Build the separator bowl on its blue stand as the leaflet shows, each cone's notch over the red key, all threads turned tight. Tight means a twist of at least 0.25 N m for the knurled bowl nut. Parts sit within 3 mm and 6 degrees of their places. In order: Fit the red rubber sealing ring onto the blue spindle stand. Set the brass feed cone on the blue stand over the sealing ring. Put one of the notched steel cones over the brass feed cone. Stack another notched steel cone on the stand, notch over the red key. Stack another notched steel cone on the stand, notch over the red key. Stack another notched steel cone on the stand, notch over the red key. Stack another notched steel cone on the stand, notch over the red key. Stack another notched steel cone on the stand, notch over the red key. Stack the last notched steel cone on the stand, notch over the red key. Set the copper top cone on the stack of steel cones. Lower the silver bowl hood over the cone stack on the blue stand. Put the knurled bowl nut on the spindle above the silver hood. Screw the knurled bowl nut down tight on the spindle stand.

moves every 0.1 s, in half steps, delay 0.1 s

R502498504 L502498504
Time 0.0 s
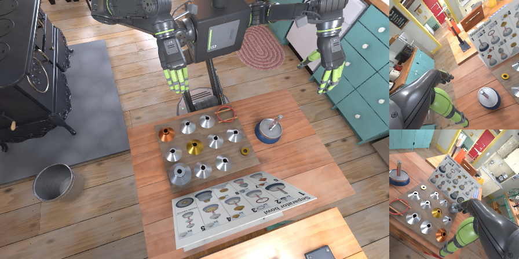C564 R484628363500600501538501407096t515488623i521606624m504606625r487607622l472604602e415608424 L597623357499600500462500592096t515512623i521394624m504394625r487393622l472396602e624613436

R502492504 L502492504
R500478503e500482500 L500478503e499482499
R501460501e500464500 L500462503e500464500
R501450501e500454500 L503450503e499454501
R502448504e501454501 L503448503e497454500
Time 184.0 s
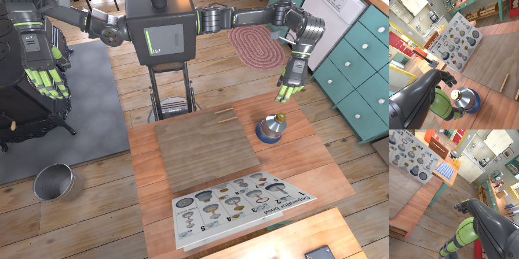C564 R398613346500600501519501402096t515488623i521606624m504606625r487607622l472604602e343592419 L582647361500600500519500598061t515491624i524416625m506416625r490460566l479461560e595628454

done
